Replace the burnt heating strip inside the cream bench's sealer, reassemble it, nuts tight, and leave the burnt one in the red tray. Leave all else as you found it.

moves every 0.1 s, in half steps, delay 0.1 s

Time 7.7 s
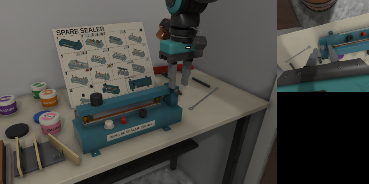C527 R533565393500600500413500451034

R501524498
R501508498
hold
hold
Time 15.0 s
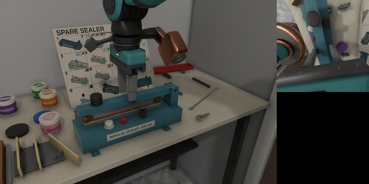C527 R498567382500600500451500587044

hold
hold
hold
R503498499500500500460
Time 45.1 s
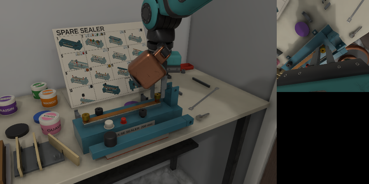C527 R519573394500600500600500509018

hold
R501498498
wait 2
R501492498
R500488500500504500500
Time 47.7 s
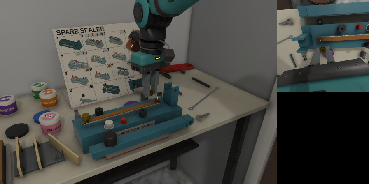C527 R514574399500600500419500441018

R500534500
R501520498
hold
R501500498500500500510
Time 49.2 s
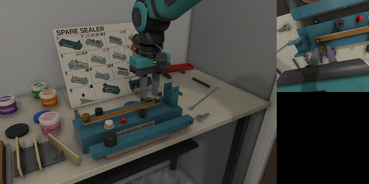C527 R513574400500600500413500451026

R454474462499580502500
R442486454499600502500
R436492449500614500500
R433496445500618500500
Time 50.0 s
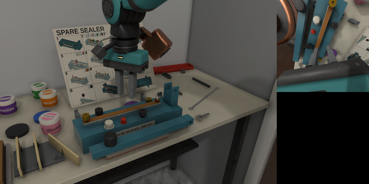C527 R495568386500600501416500554026

R433496445499620502500
R433496445499620502500
R432496447499618502500
R434496448499614502500
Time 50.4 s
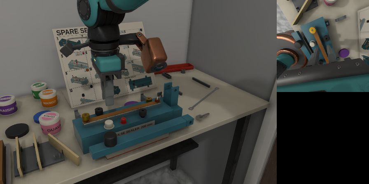C527 R484568376500600501471499596026

R444496455497598501500
R458496464497576501500
R477498478497546501500
hold
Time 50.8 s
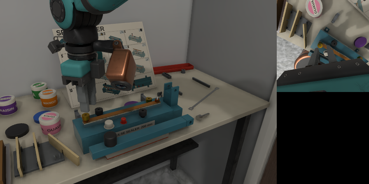C527 R474568369500600500531500595026

R499498497
R503496499500500500500
hold
R503498499
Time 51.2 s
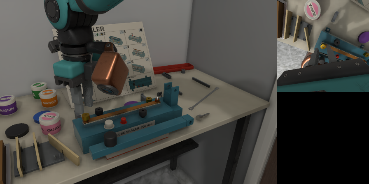C527 R472568367500600500540500592026

hold
hold
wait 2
R503506499
R502516501
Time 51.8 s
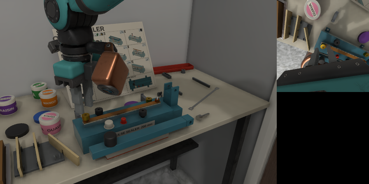C527 R472568367500600500540500592026

R502528501
R500532500
R501526498
R501516498
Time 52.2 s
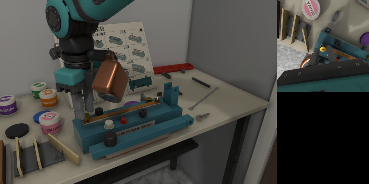C527 R472573368500600500540500592026

hold
hold
hold
R503496499500502500474
hold
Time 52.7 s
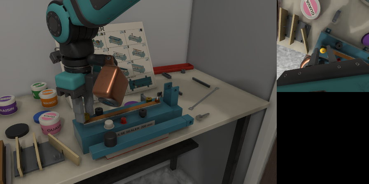C527 R472574368500600500540500592026

hold
hold
R503496499500490500500
R503496499500474500500
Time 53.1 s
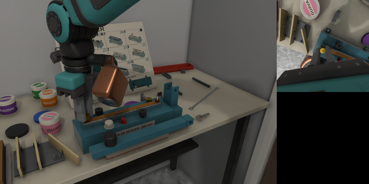C527 R472574368500600500540500591018

R503496499500442500500
R503496499500406500500
R503496499500378500500
R503496499500364500500
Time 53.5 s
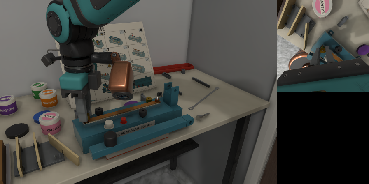C527 R472574368500600500504500600018

R503496499500360500500
R503496499500360500500
R503496499500360500500
R502496501500360500500
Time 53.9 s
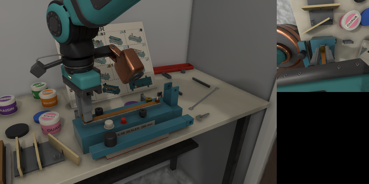C527 R472574367500600500430500571018

R502496501500358500500
R502496501500358500500
R502496501502358501500
R500496500502360501500
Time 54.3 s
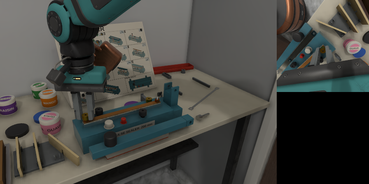C527 R472574367500600500400500495018

R500496500502360501500
R500496500502360501500
R500496500500358500500
R500496500500358500500
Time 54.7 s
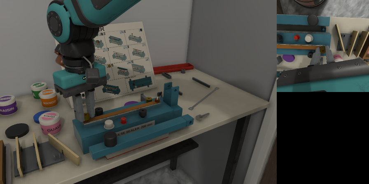C527 R472574367500600500436500423018

R500496500500358500500
R500496500499360502500
R498496499499360502500
R498496499499360502500
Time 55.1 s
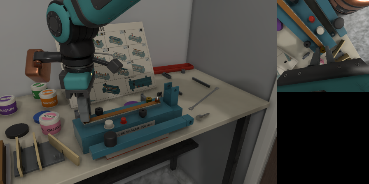C527 R472574368501600500515500401018

R498496499499358502500
R498496499499358502500
R499496497498358499500
R499496497498360499500
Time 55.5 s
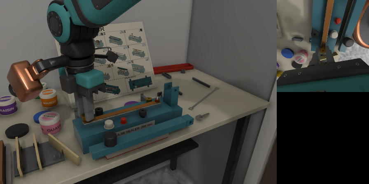C527 R472574368500600501583500445018

R499496497498360499500
R499496497498360499500
R501496498498374499500
R501496498498402499500
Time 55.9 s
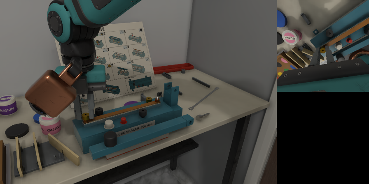C527 R472574368500600500597500525018

R501496498500438500500
R502496496500470500500
hold
hold
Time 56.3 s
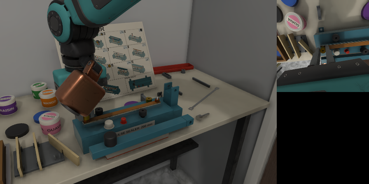C527 R472574368500600500582500558018

hold
R501496498500518500510
R501496498500540500508
R501498498500578500500
R503498499500610500500
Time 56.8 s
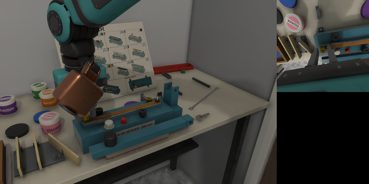C527 R472574368500600500586500551026

R503498499500632500500
R503498499500640500500
R501498498500642500500
R501498498502642501500
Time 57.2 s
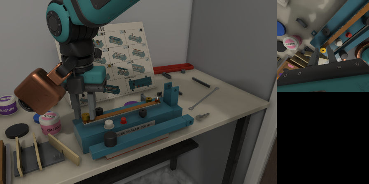C527 R472574368500600500599500484026

R503496499501642503500
R503496499501640503500
R503496499501640503500
R501498498500640500500
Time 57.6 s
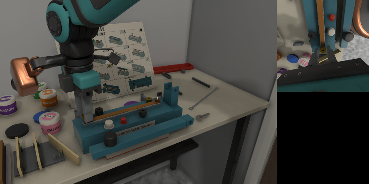C527 R472574368500600500554500416026

R501498498500642500500
R503498499500642500500
R503498499502640501500
R503496499502640501500
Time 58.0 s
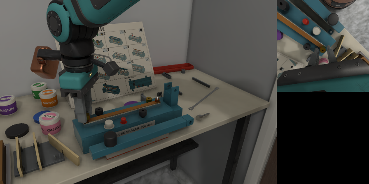C527 R472574368500600500473500404026

R501496498502640501500
R501496498500642500500
R501498498500642500500
R503498499500642500500
